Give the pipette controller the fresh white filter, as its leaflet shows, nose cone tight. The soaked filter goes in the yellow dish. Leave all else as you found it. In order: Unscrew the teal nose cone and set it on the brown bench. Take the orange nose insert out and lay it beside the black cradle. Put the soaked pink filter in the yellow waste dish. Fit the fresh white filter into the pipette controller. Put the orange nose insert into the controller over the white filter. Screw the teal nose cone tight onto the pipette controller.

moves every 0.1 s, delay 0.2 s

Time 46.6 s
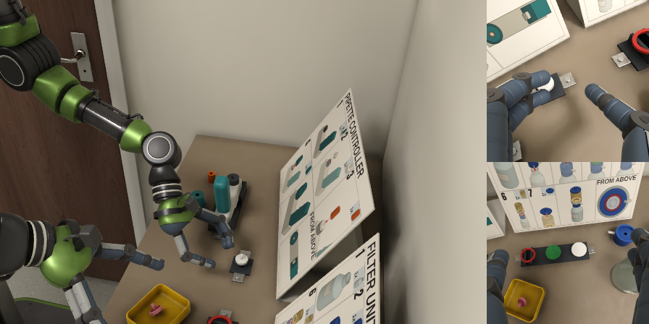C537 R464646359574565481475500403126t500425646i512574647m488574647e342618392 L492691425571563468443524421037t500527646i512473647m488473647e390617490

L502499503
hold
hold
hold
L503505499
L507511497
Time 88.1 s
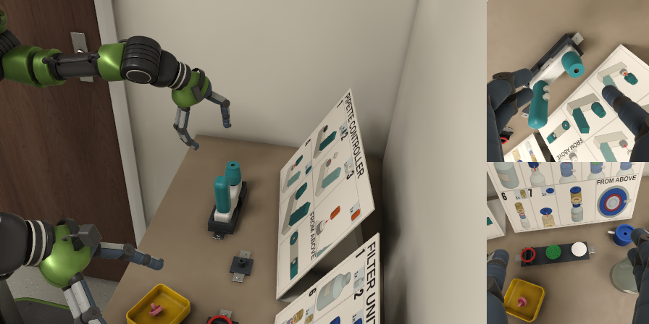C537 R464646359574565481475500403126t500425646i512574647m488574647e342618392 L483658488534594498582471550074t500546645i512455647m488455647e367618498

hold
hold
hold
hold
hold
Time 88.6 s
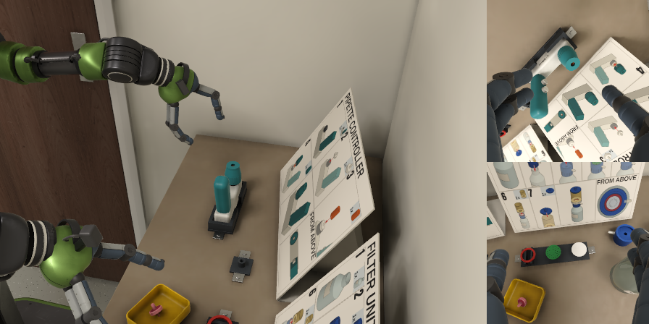C537 R465646359574565481475500403126t500425646i512574647m488574647e343618392 L480655488544590497579464550074t500546645i512455647m488455647e358616500

hold
L498500501
hold
hold
hold
L498499500
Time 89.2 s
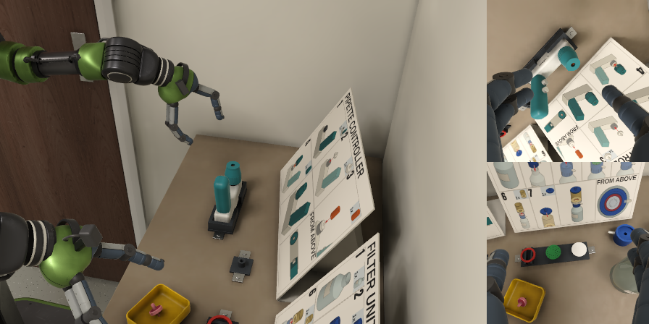C537 R464646359574565481475500403126t500425646i512574647m488574647e343618392 L480656488544590497579464550074t500546645i512455647m488455647e358616500

hold
hold
hold
hold
hold
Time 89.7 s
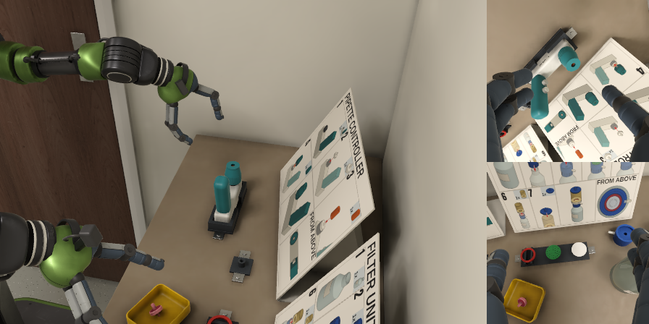C537 R464646359574565481475500403126t500425646i512574647m488574647e343618392 L480655488544590497579464550074t500546645i512455647m488455647e358616500

done
